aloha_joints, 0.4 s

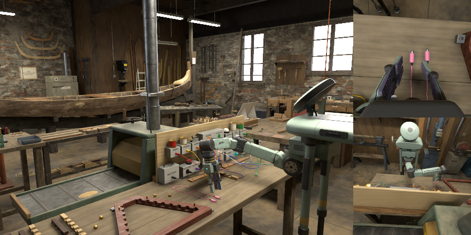R joints -3 101 -79 94 115 -98 -82, 498 403 61, -23 -1 -97, -5 100 0, 45. Torso joints 580. Base. Camera -389 1554 698, 71 -69 -16, -70 -72 -2
[-0.047, 1.754, -1.381, 1.646, 2.007, -1.713, -1.426, 0.38, 0.580, 0.000, 0.000, 0.000]

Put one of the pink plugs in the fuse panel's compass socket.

[-0.036, 1.717, -1.405, 1.678, 1.969, -1.681, -1.402, 0.25, 0.580, 0.000, 0.000, 0.000]
